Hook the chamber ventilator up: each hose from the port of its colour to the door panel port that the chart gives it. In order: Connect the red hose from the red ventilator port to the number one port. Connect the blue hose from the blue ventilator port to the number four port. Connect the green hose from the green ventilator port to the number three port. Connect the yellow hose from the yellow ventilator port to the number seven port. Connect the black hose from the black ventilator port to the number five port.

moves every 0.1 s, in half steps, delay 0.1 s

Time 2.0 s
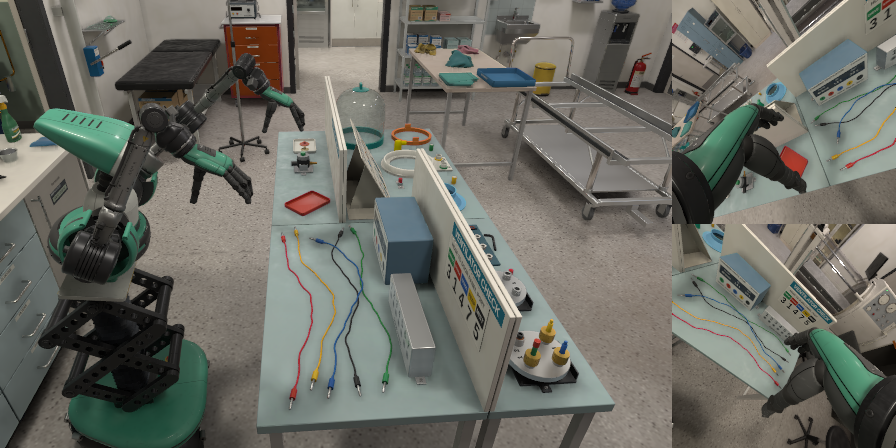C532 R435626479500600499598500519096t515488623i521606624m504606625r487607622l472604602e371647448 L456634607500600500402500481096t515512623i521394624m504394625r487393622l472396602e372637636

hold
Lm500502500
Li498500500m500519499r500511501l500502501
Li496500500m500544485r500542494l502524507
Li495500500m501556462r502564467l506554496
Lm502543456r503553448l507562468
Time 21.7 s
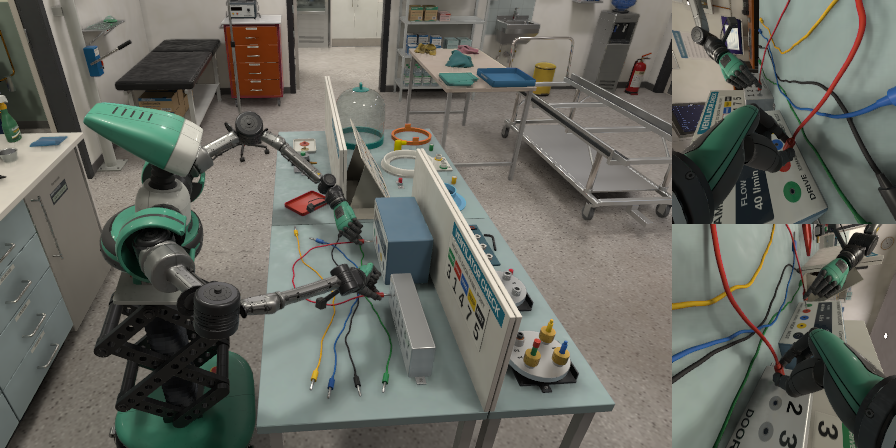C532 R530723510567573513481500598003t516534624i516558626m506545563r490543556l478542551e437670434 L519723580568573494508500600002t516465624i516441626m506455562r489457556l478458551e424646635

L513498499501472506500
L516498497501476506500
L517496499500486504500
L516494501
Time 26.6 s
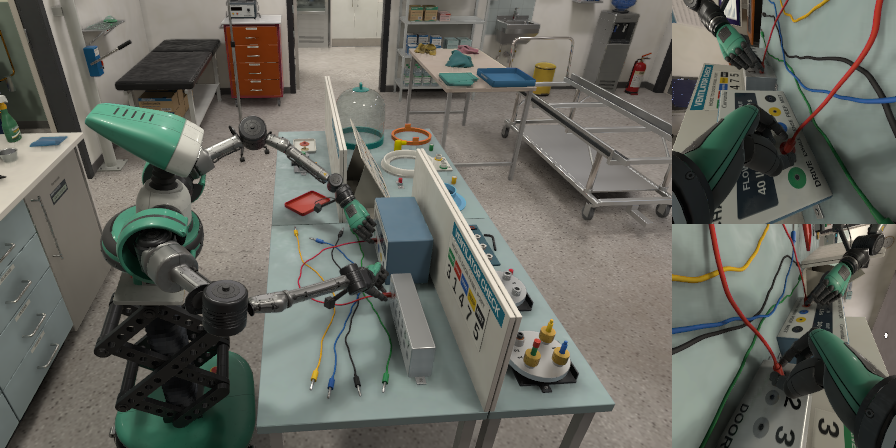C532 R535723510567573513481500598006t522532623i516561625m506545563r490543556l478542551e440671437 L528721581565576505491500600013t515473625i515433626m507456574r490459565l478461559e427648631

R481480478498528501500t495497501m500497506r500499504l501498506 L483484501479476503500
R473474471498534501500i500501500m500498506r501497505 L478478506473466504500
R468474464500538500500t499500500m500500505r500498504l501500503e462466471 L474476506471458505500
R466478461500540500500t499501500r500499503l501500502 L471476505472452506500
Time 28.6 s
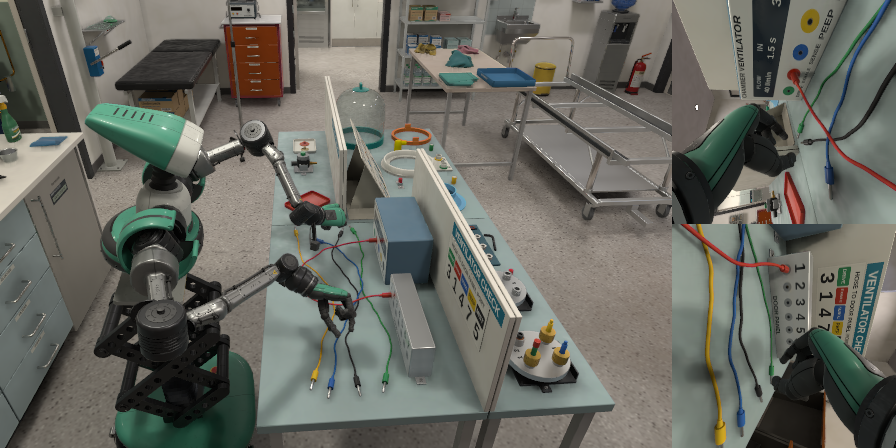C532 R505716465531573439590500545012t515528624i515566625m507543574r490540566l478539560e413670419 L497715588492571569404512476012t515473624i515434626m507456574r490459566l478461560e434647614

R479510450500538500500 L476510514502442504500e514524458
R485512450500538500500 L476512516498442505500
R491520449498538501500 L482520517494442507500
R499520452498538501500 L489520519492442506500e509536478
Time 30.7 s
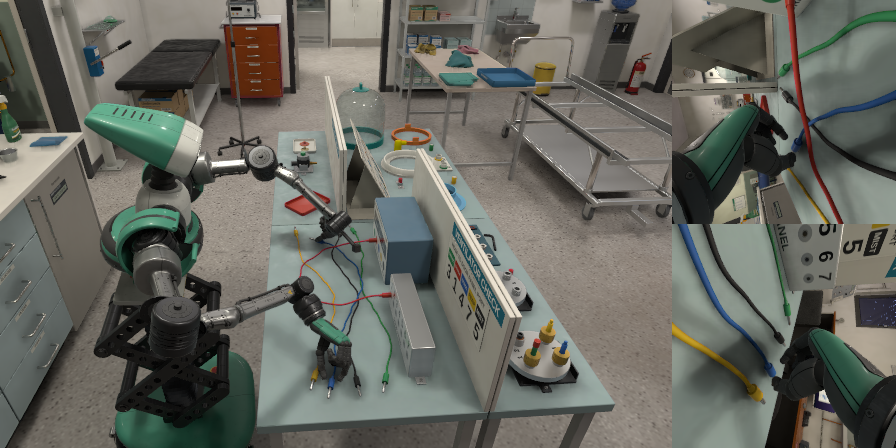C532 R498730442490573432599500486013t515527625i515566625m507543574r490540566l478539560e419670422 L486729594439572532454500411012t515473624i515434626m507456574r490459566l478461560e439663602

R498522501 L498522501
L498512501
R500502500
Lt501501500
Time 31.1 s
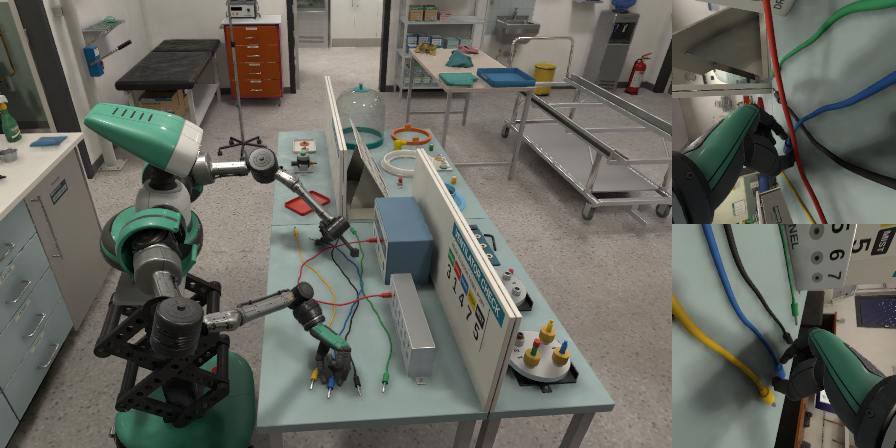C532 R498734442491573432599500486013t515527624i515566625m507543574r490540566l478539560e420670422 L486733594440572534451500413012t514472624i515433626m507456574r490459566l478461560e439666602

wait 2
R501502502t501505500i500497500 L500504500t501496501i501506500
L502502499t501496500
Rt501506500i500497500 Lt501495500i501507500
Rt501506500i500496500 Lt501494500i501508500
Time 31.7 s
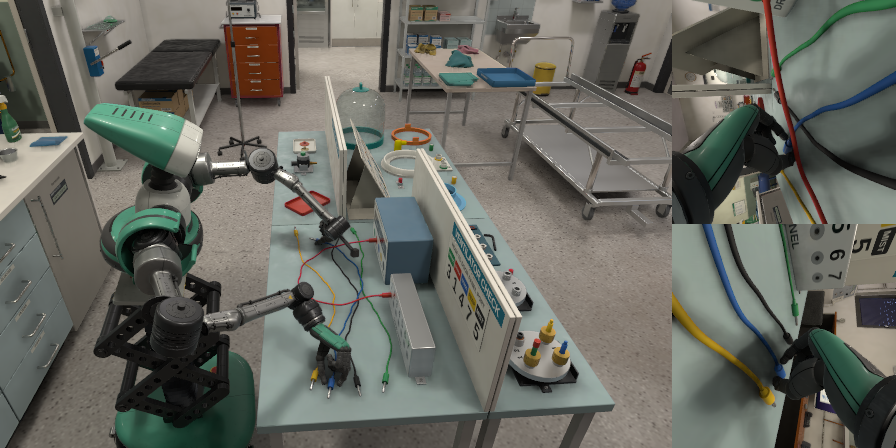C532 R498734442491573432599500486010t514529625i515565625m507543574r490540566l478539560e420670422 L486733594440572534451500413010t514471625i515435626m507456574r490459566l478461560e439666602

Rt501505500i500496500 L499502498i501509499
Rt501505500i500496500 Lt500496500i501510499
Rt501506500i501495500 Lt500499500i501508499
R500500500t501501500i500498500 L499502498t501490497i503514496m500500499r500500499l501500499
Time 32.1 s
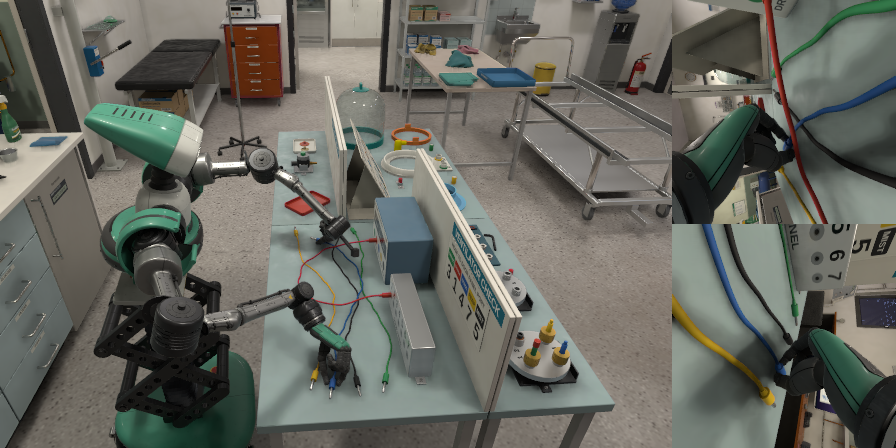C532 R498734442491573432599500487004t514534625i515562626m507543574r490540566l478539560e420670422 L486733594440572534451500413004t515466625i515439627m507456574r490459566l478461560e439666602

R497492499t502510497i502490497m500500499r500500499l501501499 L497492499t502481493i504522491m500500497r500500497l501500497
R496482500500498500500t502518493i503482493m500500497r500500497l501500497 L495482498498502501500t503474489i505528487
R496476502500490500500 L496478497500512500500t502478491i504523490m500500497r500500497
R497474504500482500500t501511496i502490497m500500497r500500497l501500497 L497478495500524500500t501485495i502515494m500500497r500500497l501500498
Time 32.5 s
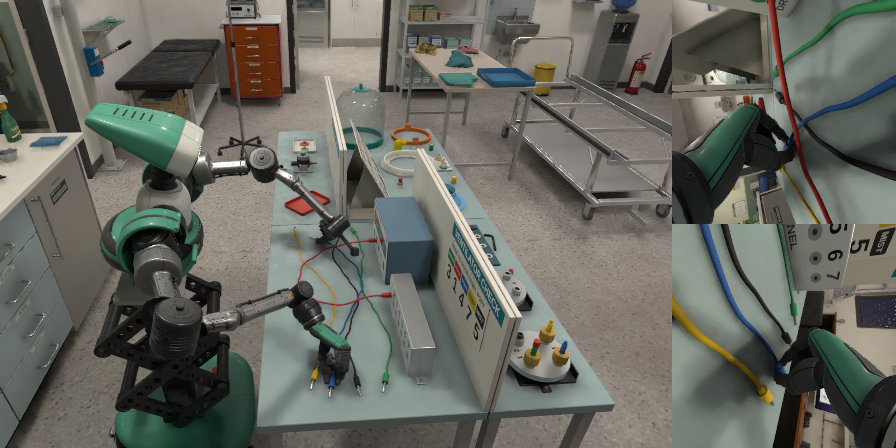C532 R498733442491573432599500487001t515536625i516561625m507543573r490540565l479539559e418670421 L486732594440572534451500413001t515466625i516442626m507456572r490459564l479461557e439664603

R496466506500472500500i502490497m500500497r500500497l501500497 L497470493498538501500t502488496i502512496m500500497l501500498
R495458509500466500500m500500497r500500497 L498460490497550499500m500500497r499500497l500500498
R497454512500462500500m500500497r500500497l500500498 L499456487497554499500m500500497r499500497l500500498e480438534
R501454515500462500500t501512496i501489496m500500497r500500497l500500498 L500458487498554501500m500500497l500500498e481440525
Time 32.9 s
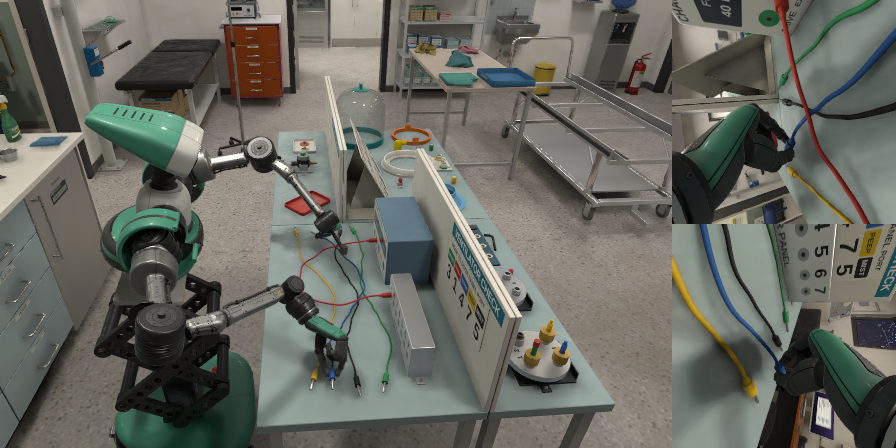C532 R498726443503573431600500505001t515536624i516561626m507544569r491540561l480539555e410672418 L486726593450573548430499428002t515466624i516442626m507456569r490459561l479461555e437656608

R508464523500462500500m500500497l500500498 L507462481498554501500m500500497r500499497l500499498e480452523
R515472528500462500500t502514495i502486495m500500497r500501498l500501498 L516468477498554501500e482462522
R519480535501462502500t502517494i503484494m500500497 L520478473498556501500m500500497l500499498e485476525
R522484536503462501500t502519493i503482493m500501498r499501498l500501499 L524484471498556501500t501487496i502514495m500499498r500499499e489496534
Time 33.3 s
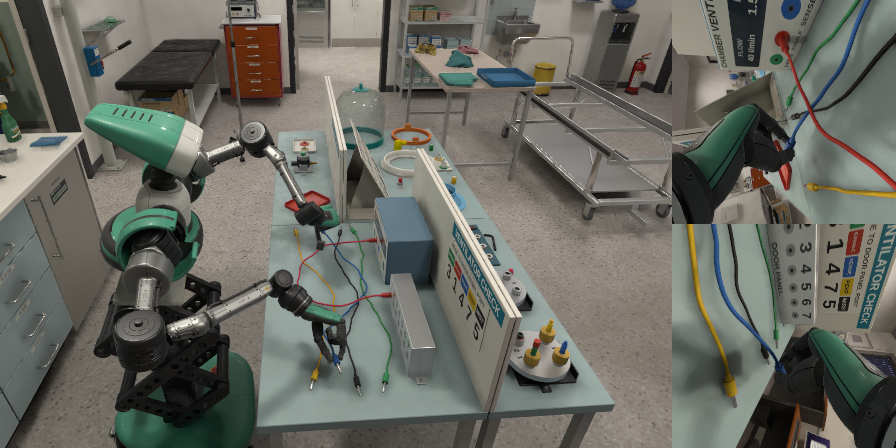C532 R500718448522573435595501533001t515536624i516561625m507544565r491540559l479539553e402675416 L488718590472573563408499461002t516465624i516441626m507456565r490459557l479460553e433646613

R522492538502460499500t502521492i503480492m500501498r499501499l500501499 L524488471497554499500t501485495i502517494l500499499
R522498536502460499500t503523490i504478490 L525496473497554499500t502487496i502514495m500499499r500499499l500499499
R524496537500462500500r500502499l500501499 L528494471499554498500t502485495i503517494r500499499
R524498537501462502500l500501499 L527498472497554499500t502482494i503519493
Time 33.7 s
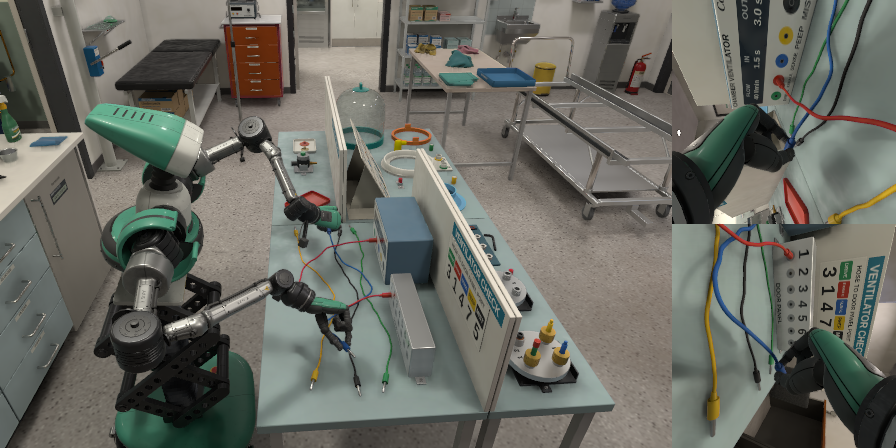C532 R505716455537573443584501555001t515536624i516560625m507545563r490541557l479541552e401675416 L494716584495573568400498495002t516465624i516442626m507455563r490458557l478459551e431644619

R524500537503462501500t506518493i494482492 L527500472497556499500t502480492i503521491
R524500537502460499500t510512496i491484493r500501499 L527500474497556499500t502478491i503523490e486498531
R524500537502460499500t509512496i492486494 L526502475498554501500t503475490i505525489e485496529
R523500535500462500500t510516494i498480491 L526502475498554501500e483500534
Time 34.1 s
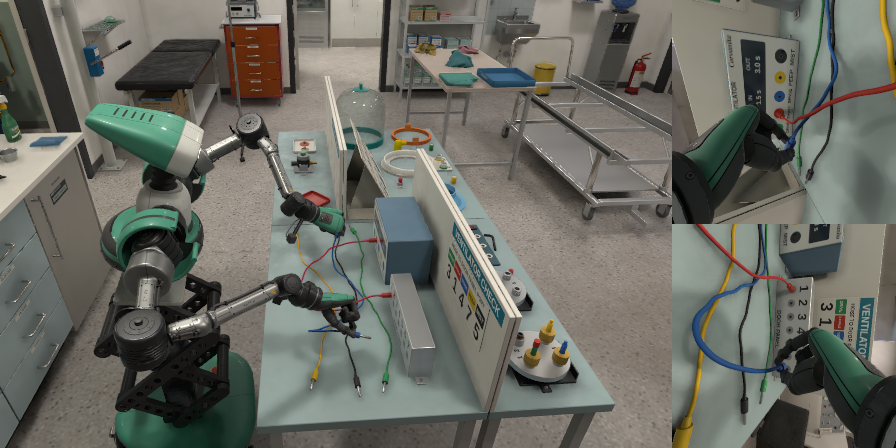C532 R511716465552574457563501578000t507541622i522560625m507545563r490543556l478542551e403673416 L502715577526574563408499539001t516465624i516442626m507455563r490457556l478458551e428644625

R525502535500462500500t507522491i501478491 L528504476497556499500e486510535
R528502536501460502500t506522491 L532504478497556499500e486512535
R528504536501460502500i500479491 L531504481497554499500e490510525
R527510534501460502500t507521492i504477490 L529512482496554502500e491508519
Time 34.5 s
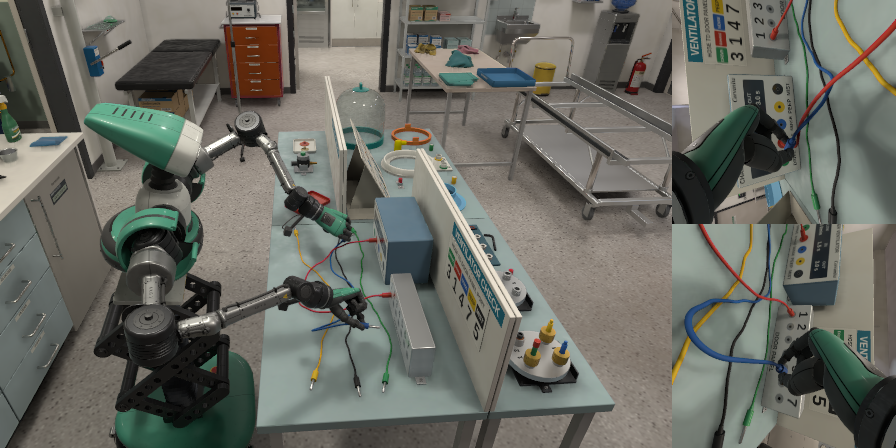C532 R517716473562574473539501592000t508538623i516560625m507545563r490543556l478542551e409671418 L508715571548574547431499572001t515465624i516442626m507455563r490457556l478458551e425645632

R529514528502460499500 L531516486496556502500e496500506
R531516523502462499500t506521492 L532520489498556501500e502480481
R525526515502464499500 L525526493498552501500e507454448
R522524509502466499500t505521492i504477490 L523520498497546499500e511442420
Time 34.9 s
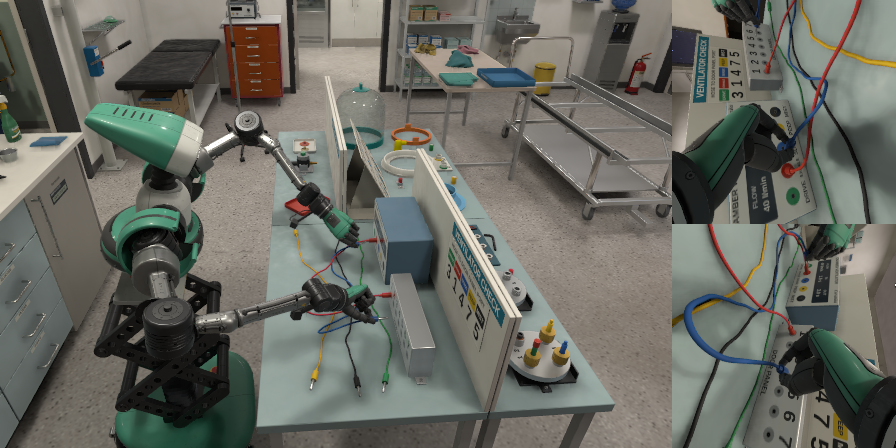C532 R523719479566574491512501599000t506538623i516560625m507545563r490543556l478542551e417669421 L515719567562575525464499593001t515465624i516442626m507455563r490457556l478458551e425644632

R515516504502474499500 L519510502496536497500e509466443
R508512503500482500500t505514495i501486494 L508508503498524501500t504479492i504521492e508498479
R504504503500490500500t514505500i497496498 L501506502499512503500t504486495i503514495r499499500
Rt516505501i496496499 Lt503489496i501512496
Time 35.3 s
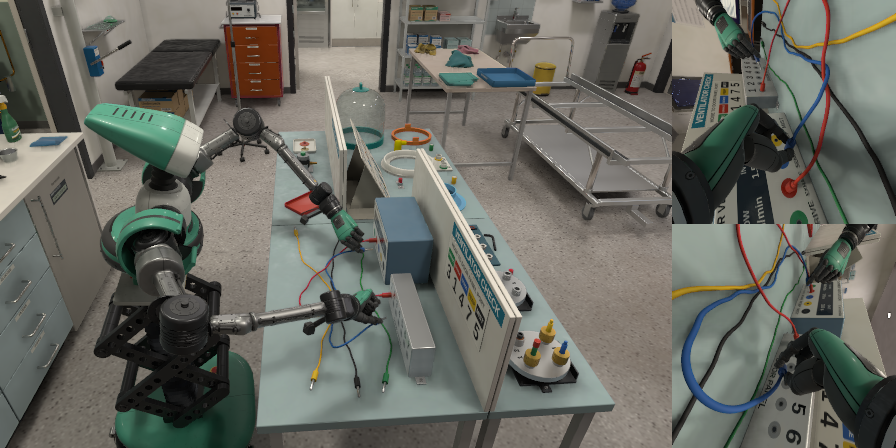C532 R527724481567574505493500600000t499543620i521553623m507545563r490543556l478542551e423670424 L519722567566574507490500600001t515465624i517442626m507455563r490457556l478458551e427637621

Ri499494498 Li498513495
Rt509510498
Rt503512496i501489496 Li501512496
hold
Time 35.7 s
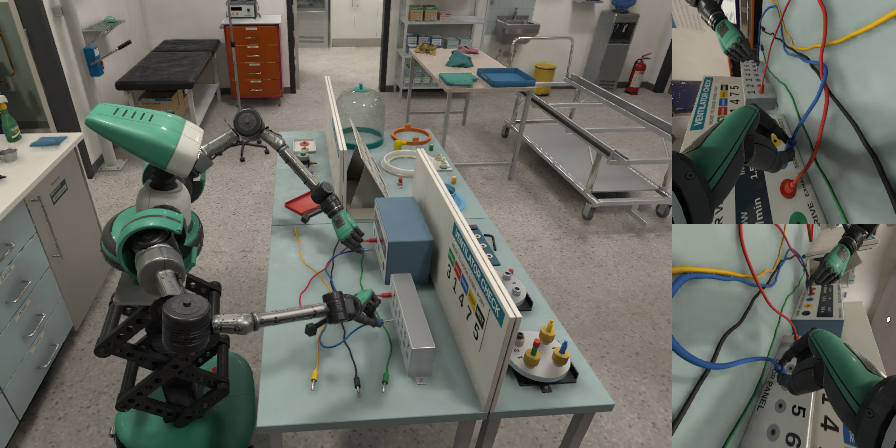C532 R527724481567574506491500600001t510536624i516560625m507545563r490543556l478542551e424670424 L519723567566575506492500600002t516466624i516442626m507455563r489457556l478458551e427637621

hold
hold
hold
hold
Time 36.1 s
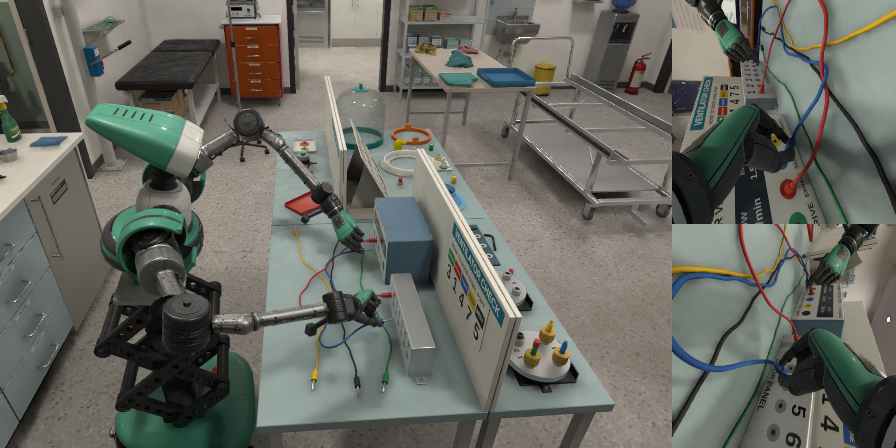C532 R527724481566574506491500600001t507536624i516559625m507545563r490543556l478542551e424670424 L519723567566575506492500600002t516466624i516442626m507455562r489457556l478458551e427637621

hold
R502500499500512500500 L508494503499506498500e503508505
R506502499498524501500 L514492507499510498500e502510508
R507502501498526501500 L516494506500508500500e504510503
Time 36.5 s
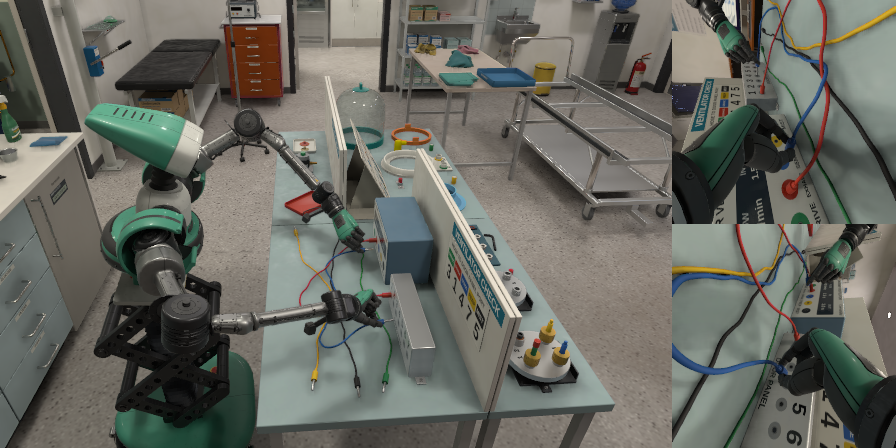C532 R527724481567575502497500600001t507536623i516559625m507545563r490543556l478542551e423670424 L520722567567574504494500600002t516466624i516442626m507455562r489457556l478458551e427638621

R510500502500522500500 L515498504e509512496
R510500502500514500500 L514500502e508510494
R512500501500506500500 L513500500e509512496
R512500501 L513498500
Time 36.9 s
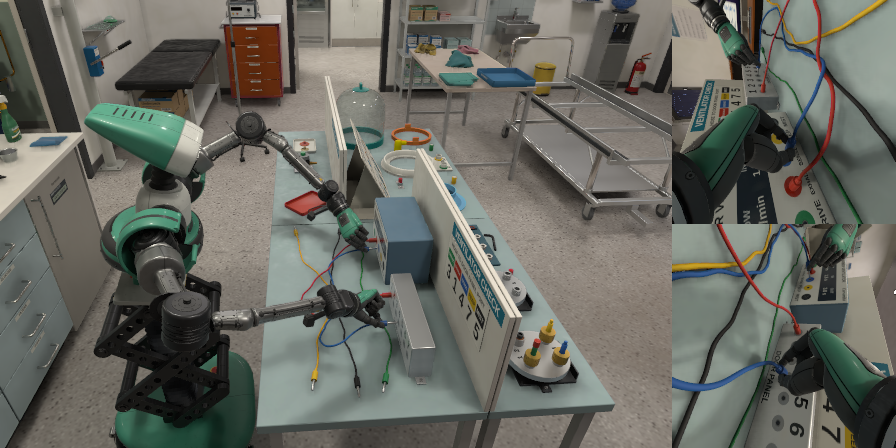C532 R529724481566575493510500600001t507536623i516559625m507545563r490543556l478542551e424668424 L523722568566575502497500600002t517465624i516442626m507455563r489457556l478458551e428640621

R510498502 L512498501
R506498504
hold
hold
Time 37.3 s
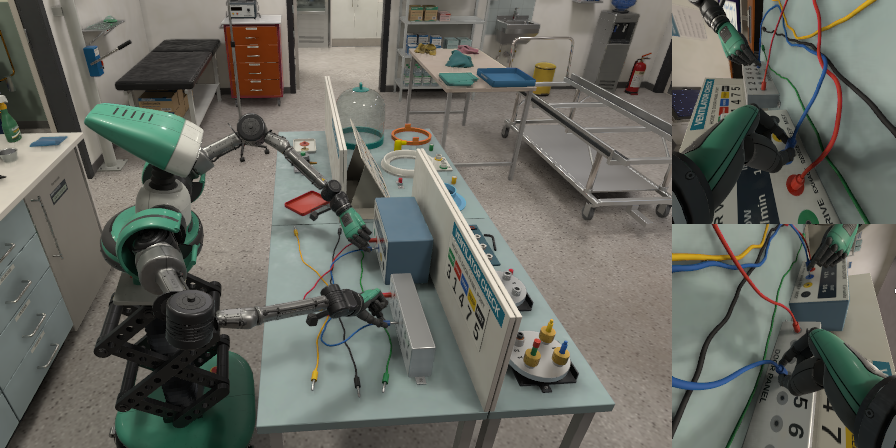C532 R531724481566575493510500599001t507536623i516559625m507545563r490543556l478542551e425668425 L525721568567575502497500600002t517465624i516442626m507455562r489457556l478458551e429641620

hold
hold
R502498499t503513496i502488496 L502500504t500487496i502513495
R504496500i502487496 L505498506i502514495e503508505
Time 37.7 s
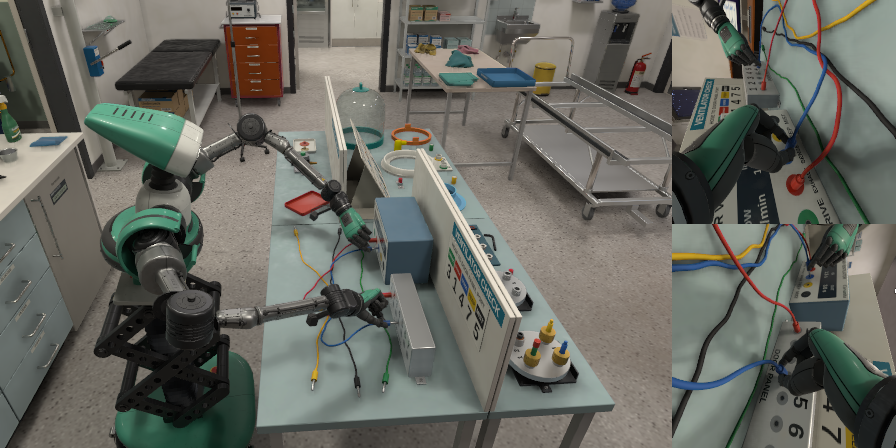C532 R531724481566575493510500599001t507536624i516559625m507545563r490543556l478542551e426668425 L525722568567575502497500600002t517465624i516442626m507455562r489457556l478458551e429641620

R512498501 L511498506t501486496e504510503
R517498503 L518498505e509514496
R519498502 L521498503e506510493
R521498501t503517494i503485494 L521498503t501484494i503517494e507510492
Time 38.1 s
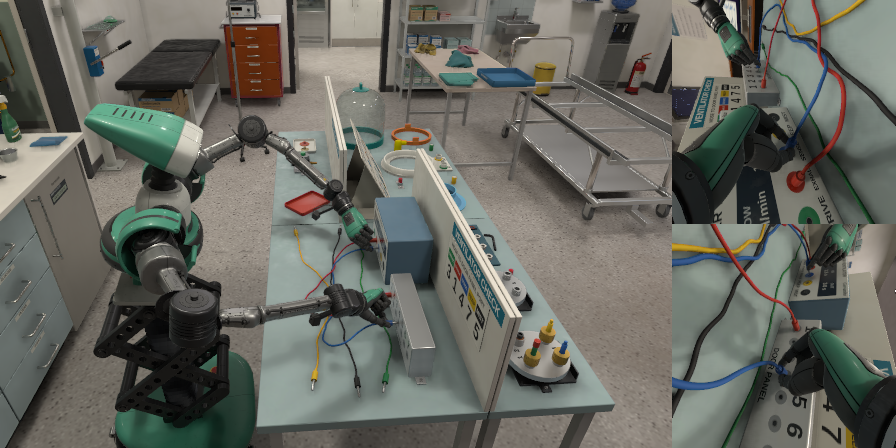C532 R533724481566575493510500599000t507536623i516558625m507545562r490543556l478542551e427668426 L527722568566575502497500600001t517465624i516442626m507455563r489457556l478458551e430643620

R516500501t501519493i503482493 L517502503t500482493i503520492e506510495
Rt500522491i503480491 Lt500479492i504523491
Rt500524490i503478490 Lt501477491i505525489
Rt502527489i505475488 Lt501475489i506528487
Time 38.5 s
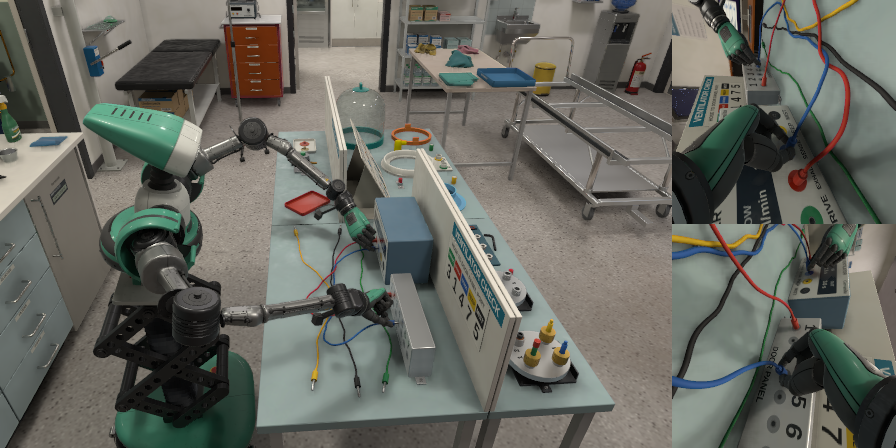C532 R535724481566575493510500599000t504538622i516557625m507545562r490543556l478542551e429668427 L529721568566575502497500600000t517464624i516442626m507455563r489457556l478458551e431645620

Rt516524491 Lt501473488i505529486
Rt514511496 Lt501474488
Rt511509497 Lt501473488i506530485
R506500489t511516491i505476485 L509500505t502466482i508537479
R507500488t511517490 L511500506i508538478
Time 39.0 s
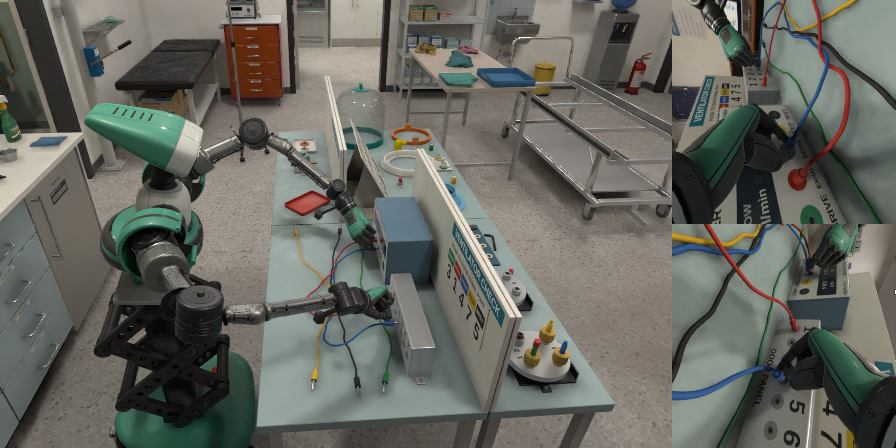C532 R536724483566575493510500600000t508555617i517549622m507546562r490543556l478542551e430668428 L529721569566575501497501600000t518463624i516442626m507455563r489457556l478458551e431645620

Ri505475484 Lt502465481
L509506505t504472485
Rt510514492i505477486m500499500 Lt504480490i506530484
Rt508507496i503484492m500500498r499501498l500501498 Lt501509504i500497501m500502509r501503508l501502507
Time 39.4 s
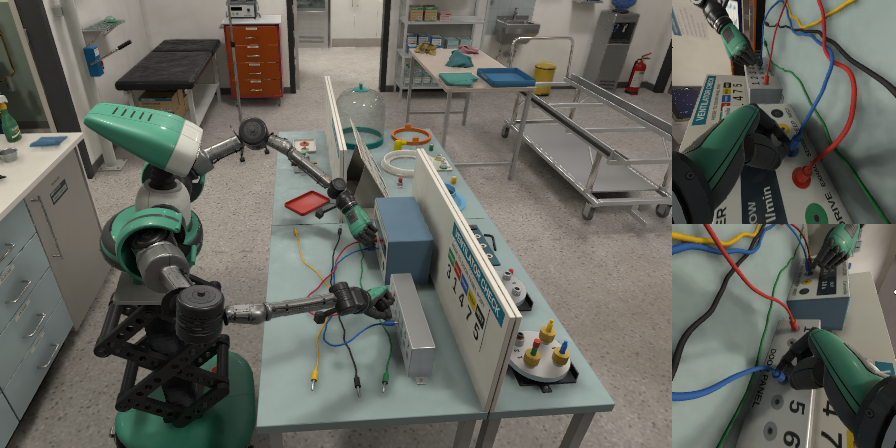C532 R536724484566575494510500600000t509557616i518548622m507546562r490543556l478542551e430668428 L530720569567574501497501600000t514454620i516447625m507455563r489457556l478458551e431645619

R502502499500500500500t507500500i502492497m500501498 L502500499500500500500t501505504m499502512r501503510l501503509
Rt506492503i502500501r500501498 Lt501502502i501504499
Rt505486505i500507504m500499498r500501499 Lt501497500i501507498m500499503r500500503l500500502
R501500493m500498502r500500502l501499502 Lt501496498i501508497m500499499r500500499
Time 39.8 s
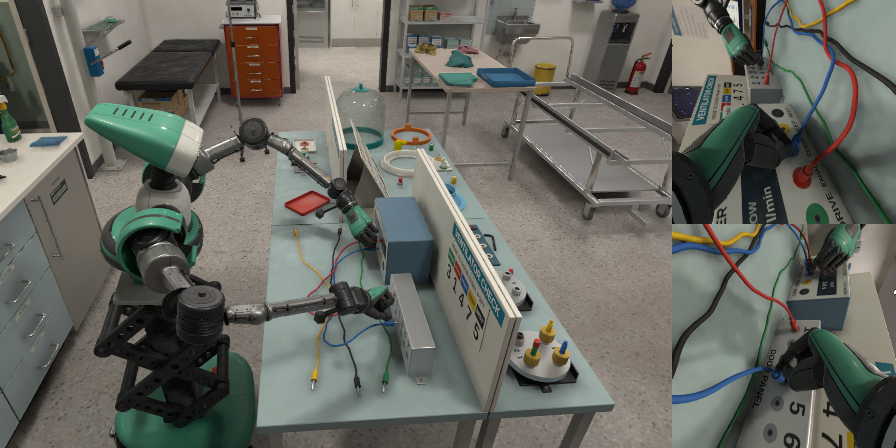C532 R536724484566575494509500600000t510554617i520547622m507547561r490544554l478543549e430668428 L530720569567574501497501600000t515459624i517445625m506457573r490460565l479461559e431644619

Ri499507503m500498505r500499504l501498504 L499502498t501495498i501507498m500500498l500499498
R500500496t504489504r500499502l501499502 L497502499t501497499i501505499
R496500497t504485505i499509502m499499506r500497503l501499504 L493500499t501503500i500498500m500501500l501500500
R495500498t504479506i498514502m499500506r500500505l501497504 L486498498t501510501i499490500m500500502r500500502l500500501
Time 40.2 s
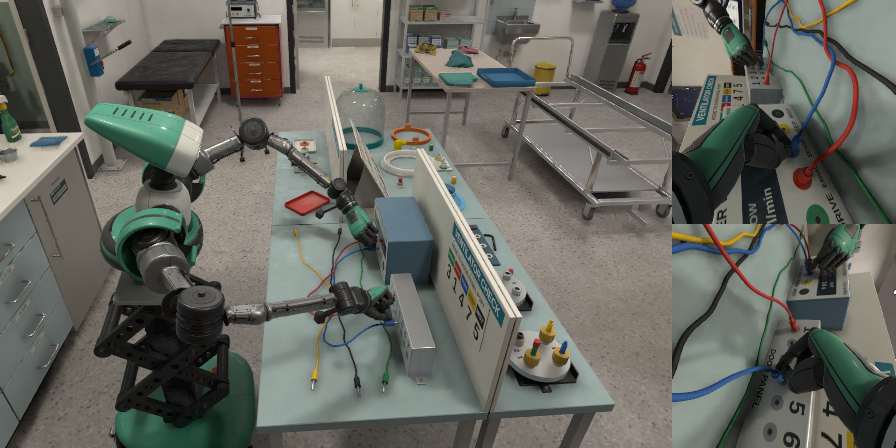C532 R536724484566575494509500600000t509551618i519550624m507545564r490543557l478541552e430668428 L530720568567574501497501600000t515459623i517447625m506457572r490460564l478460557e431644619

R494502496t504479505i498513501m500500506r500499505l500499505 L481498498t500513501i498487500l500500502e490492516
R495506494t505478505i498508500m500500506r500499504l500499503 L484498499i498488500e491496518
R496510491t506478505m500499505r500500502l500500502 L489500496i499494500e496500511
Rt508478506i498501499r500500502l500500502 L494502496l500501501
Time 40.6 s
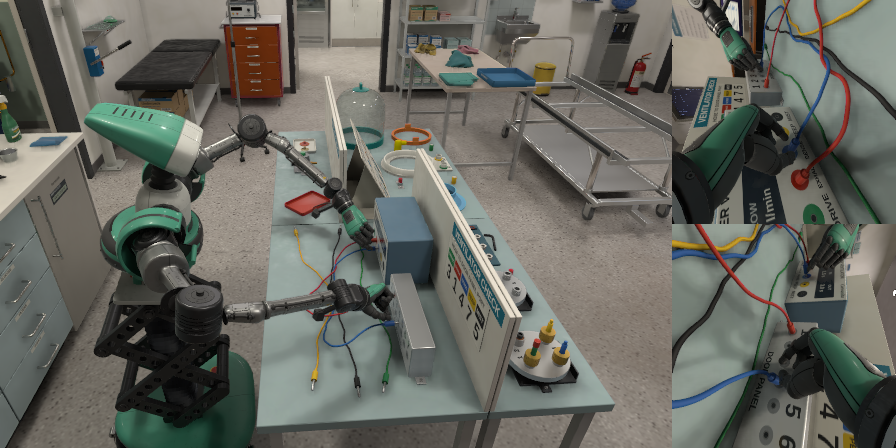C532 R535723485567574494509500600000t510541620i517565626m506544571r490541562l478540556e430667428 L527720569567574501497501600009t515470624i515436625m506457574r490460566l479460559e429643622

R499516487t509477506r500500502
Rt510475506r500500502l500500502
Rt511473505
Rt512472505r500499502l501500501
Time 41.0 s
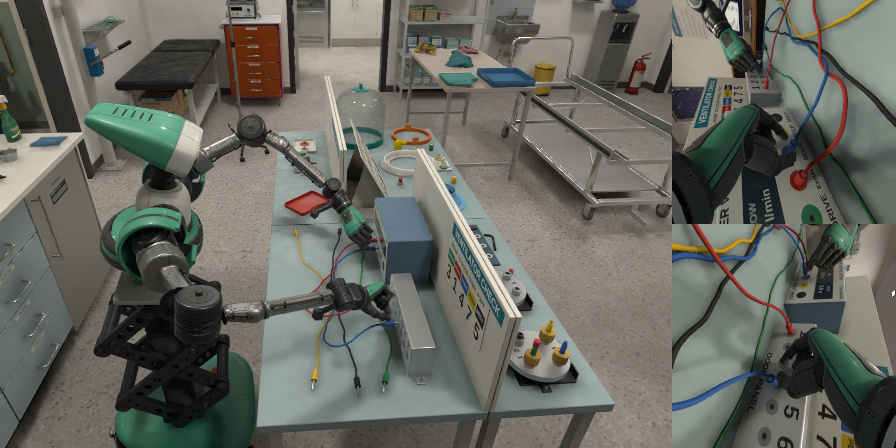C532 R535722486567574494509500600002t511537621i515565625m506544575r490541565l478539559e429668428 L526720569567574501497501600012t515472624i515434625m506457574r490460566l478461560e429643623

Rt513471504r500499501 L502502495
Rt514470504
Rt514470504
Rt515469503
Rt515468503
Rt516467503
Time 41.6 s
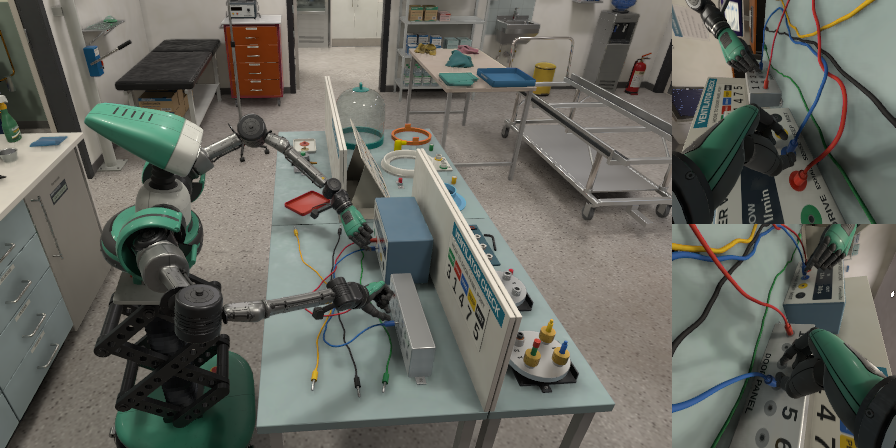C532 R535721486567574494508500600004t513536622i515565625m506544575r490540566l479539559e429667428 L526720569567574501497501600012t515472624i515434625m506457574r490460566l478461560e429643623

hold
R497524479t517466502
Rt517466502 L503500492
Rt516465501
Rt515465501 L503500492
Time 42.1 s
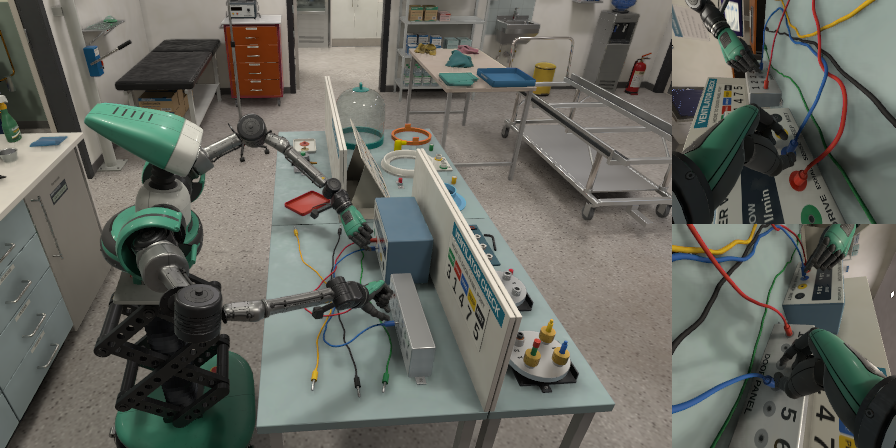C532 R535721486567574494508500600006t516534623i515565625m506544575r490540566l479539559e429667428 L526720568567574501497501600012t515472624i515434625m506457574r490460566l478461560e429643623

Rt513464501
hold
Rt511464502
Rt509463502
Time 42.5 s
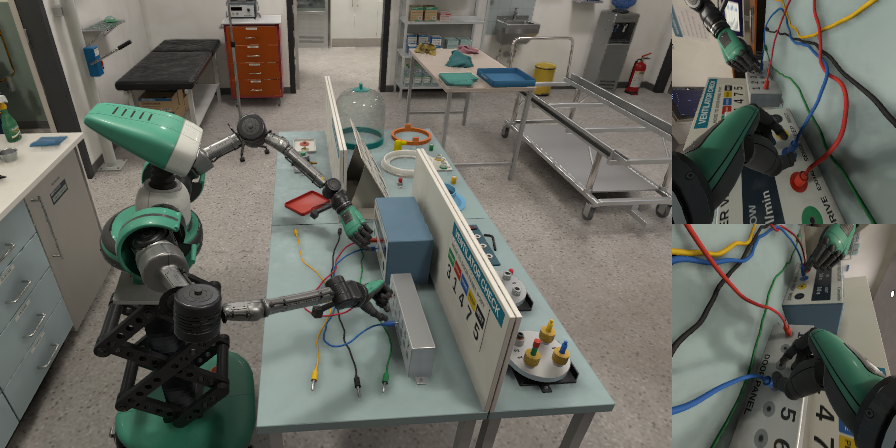C532 R534721487567574494509500600006t520533622i515565625m506544575r490540566l479539559e429667428 L526720568567574501497501600012t515472624i515434625m506457574r490460566l478461560e429643622

Rt508463502
Rt507463502
Rt507463502 L506504493
Rt506462502 L509510491503496501500
Rt505463502 L511514490503492501500
L511516490503492501500
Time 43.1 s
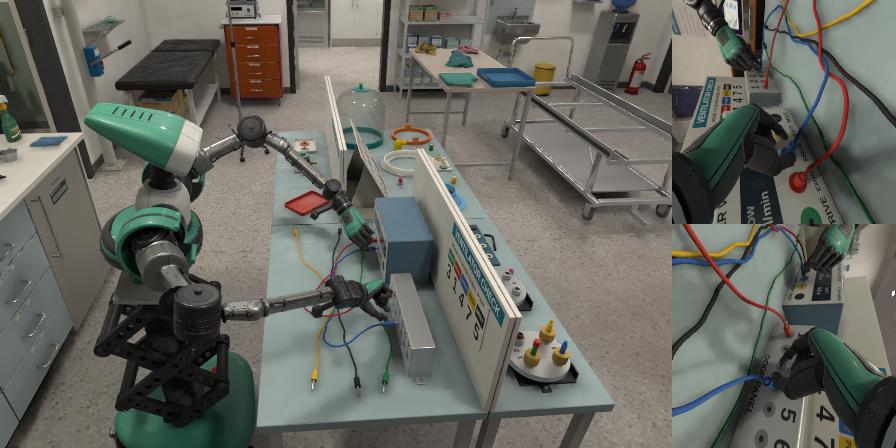C532 R534721487567574494509500600007t519533622i515565625m506544575r490540566l479539559e429667428 L526720568567574502496501600012t515472624i515434625m506457574r490460566l478461560e430644622

Rt504463502 L509514491501494502500
Rt504463502
Rt503463502
Rt503463502
Rt502463502
Rt502463502 L505502496
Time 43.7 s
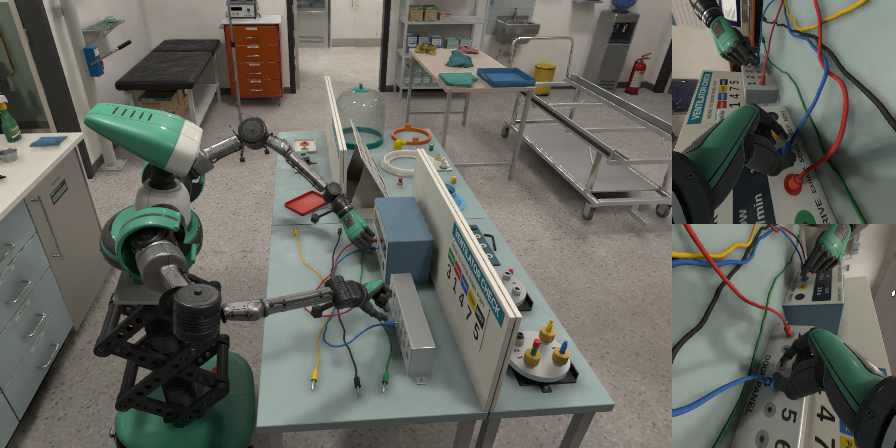C532 R534721487567574494509500600007t518533622i515565625m506544575r490540566l479539559e429667428 L527723567566575505492500600012t515472624i515434625m506457574r490460566l478461560e431644620

Rt501463502
Rt501463502 L507504497
Rt501463502
Rt501463502 L506504495
Rt501463502
L504504494
Rt501463502 Lt500497500i500501500
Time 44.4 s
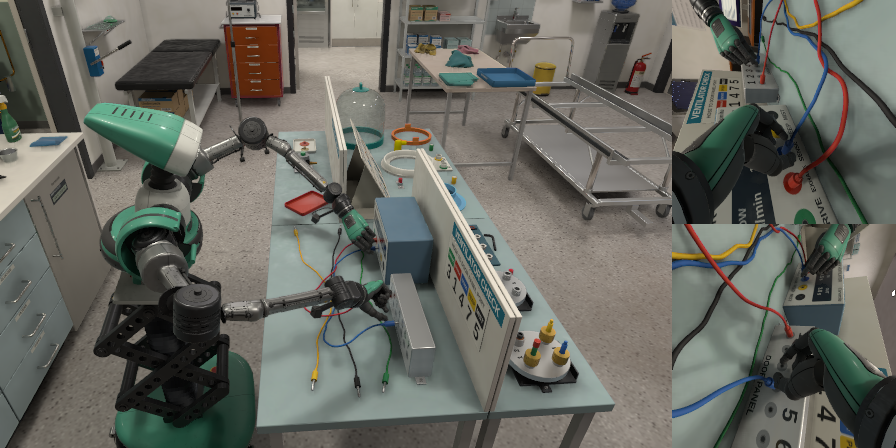C532 R534721487567574494509500600006t516533622i515565625m506544575r490540566l479539559e429667428 L528723568566575505492500600012t515472624i515434625m506457574r490460566l478461560e431645620

Lt500494500i500504500
Rt500464502 L506502495e499502503
Lt500495500i500504500e499502503
Lt500501500i500504500
Li500504500
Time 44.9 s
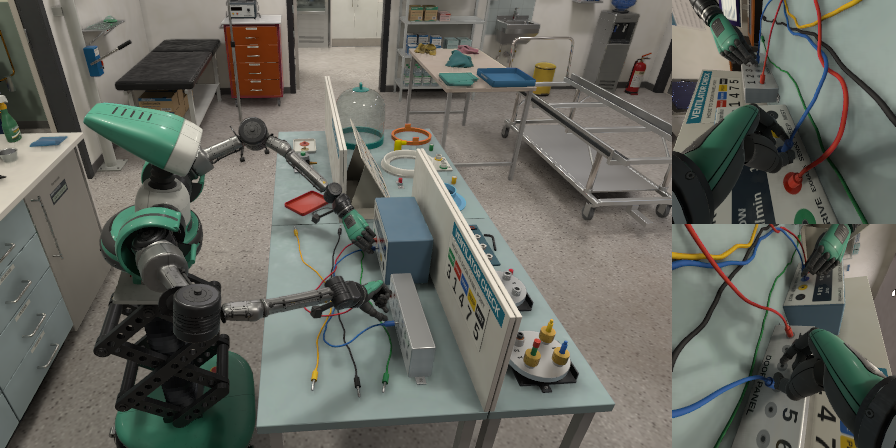C532 R534721487567574494509500600006t516533622i515565625m506544575r490540566l479539559e429667428 L528723568566575505492500600006t515468625i515437625m506457574r490460566l478461560e431645620

Li500504500
Rt501464503 Li501505500
Lt501487497i502510497m500500499r500500499l501500499
Lt503473490i505523489m500500497r500500497l501500497
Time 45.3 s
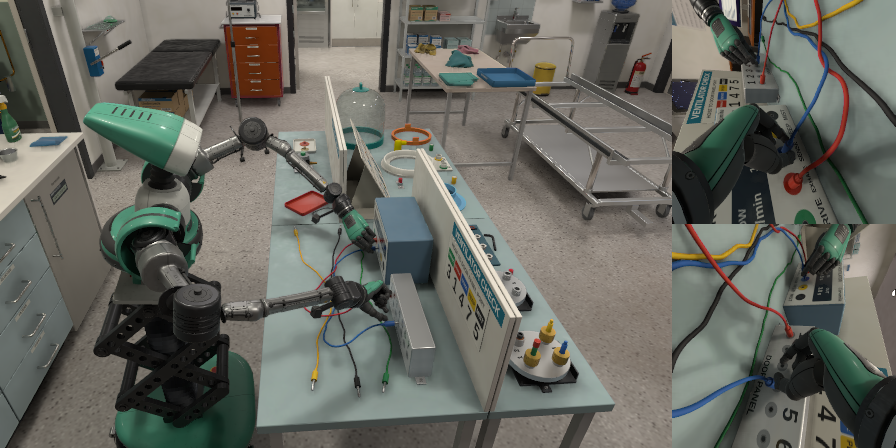C532 R534721487567574494509500600006t516533622i515565625m506544575r490540566l479539559e429667428 L528723568566575505492501600005t515470625i516442626m506457574r490460566l478461560e431645620

Lt505461481i507534479
Lm500500497r500500497l501500497
Rt501464502 Lt505463481i508534479m500500497r500500497l501500497
Lm500500497
Rt501463502 Lm500500497r500500497l500500498
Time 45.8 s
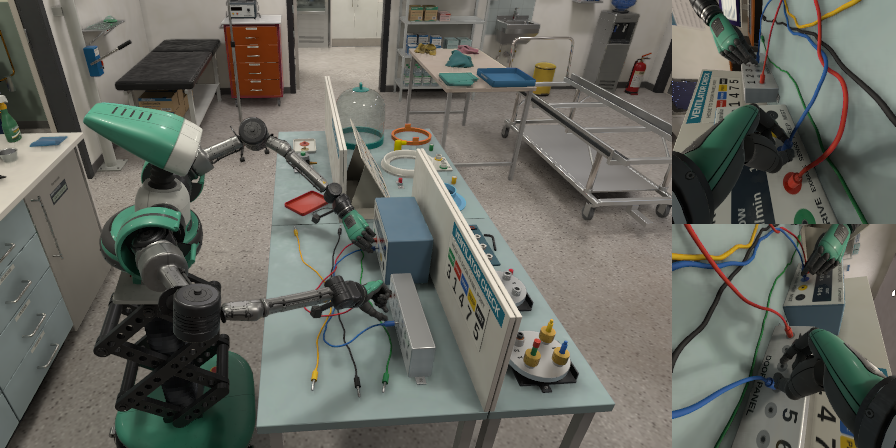C532 R534721487567574494509500600007t516533622i515565625m506544575r490540566l479539559e429667428 L528723568566575505492500600001t515466624i516443625m506456570r491460562l480461556e431645620

Lm500500497r499500497l500500498
L505502491
Lm500500497r500499498l500499498
hold
Lm500500497r500499498
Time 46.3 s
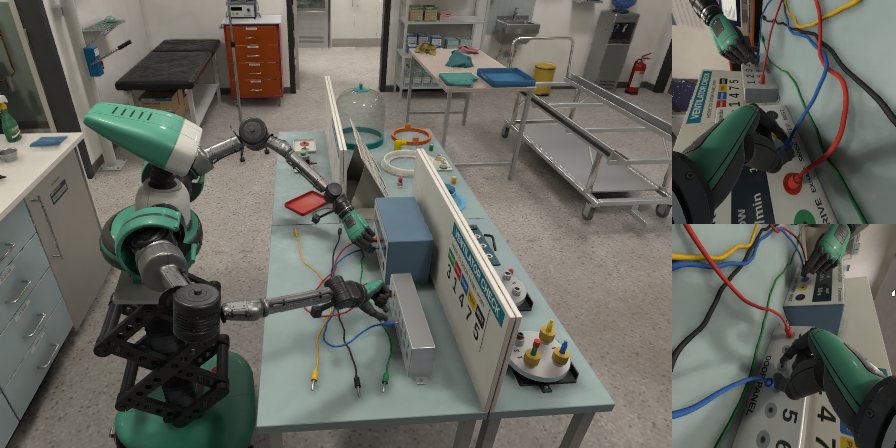C532 R534721487567574494509500600007t516533622i515565625m506544575r490540566l479539559e429667428 L528723568566575505492500600001t515466624i516443625m506456566r490460558l479461553e431645620

hold
R506520480 Lm500499498r499499499l500499499
R500510491t501463502
R496502497
R497504495 Li507534480r500498499l500499499
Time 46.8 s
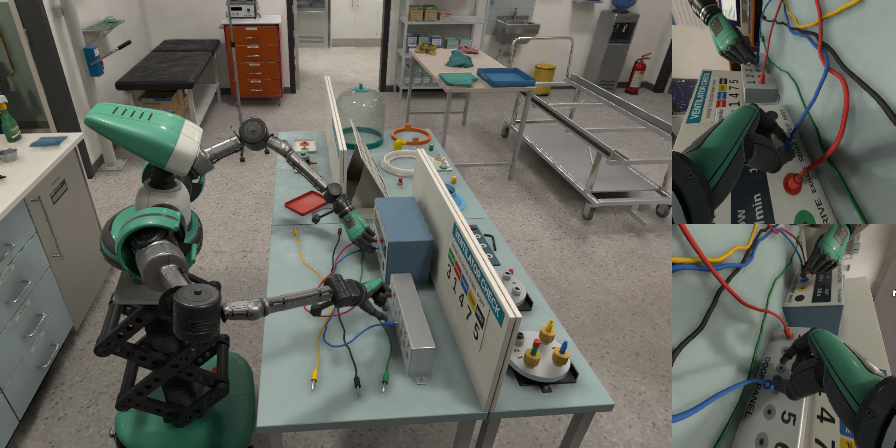C532 R533721488567574494509500600010t515529624i515565625m506544575r490540566l479539559e429667428 L528723568566575505492500600002t516466624i516443625m506455563r490459557l479459552e431645620

hold
Rt499516500
Rt498528500 Lt503461480i506531481
Rt499527499 L502502495
